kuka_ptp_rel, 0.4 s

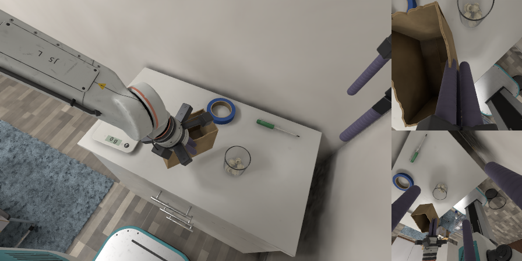R joints 159 36 25 78 101 115 154, 597 -387 370, 0 0 -100, 0 -100 0, 116. L joints 141 17 58 120 -57 -50 68, 491 -76 160, 30 -25 -92, -59 -81 3, 9. Torso joints 613. Camera 267 -204 682, 46 23 -86, 45 -89 0

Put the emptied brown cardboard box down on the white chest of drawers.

R: PTP_REL {A1 0.14, A2 0.01, A3 -0.01, A4 0.08, A5 -0.02, A6 0.05, A7 0.02}
L: PTP_REL {A1 -2.56, A2 -4.94, A3 -7.24, A4 3.52, A5 -19.56, A6 9.49, A7 10.72}
L: GRIP(0.5)
